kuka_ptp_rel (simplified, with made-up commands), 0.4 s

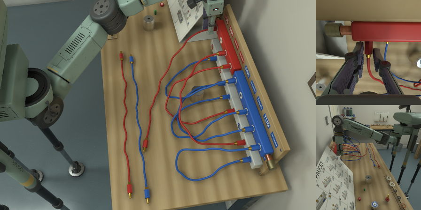R joints -49 108 77 50 -96 -106 -5, 832 241 161, 8 0 -100, 1 -100 0, 18. Torso joints 586. Base. Camera 516 -519 935, 8 51 -86, 99 -16 0

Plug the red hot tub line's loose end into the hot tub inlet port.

PTP_REL {A1 -0.22, A2 0.39, A3 0.21, A4 0.22, A5 -0.54, A6 -0.04, A7 -0.10}
GRIP(25.6)
SET_base({forward -0.4, left 0.0, turn_left 0.02})
